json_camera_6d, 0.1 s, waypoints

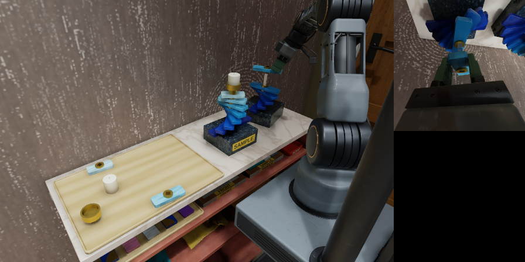R 327 -259 1061, -35 69 63, -45 47 -76, 35. Base. Camera 581, -1 -85 -53
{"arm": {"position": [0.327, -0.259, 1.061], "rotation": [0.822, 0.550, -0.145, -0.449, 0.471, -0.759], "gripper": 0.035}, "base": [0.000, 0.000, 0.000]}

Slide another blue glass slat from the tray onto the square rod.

{"arm": {"position": [0.327, -0.247, 1.068], "rotation": [0.822, 0.552, -0.144, -0.449, 0.471, -0.759], "gripper": 0.000}, "base": [0.000, 0.000, 0.000]}
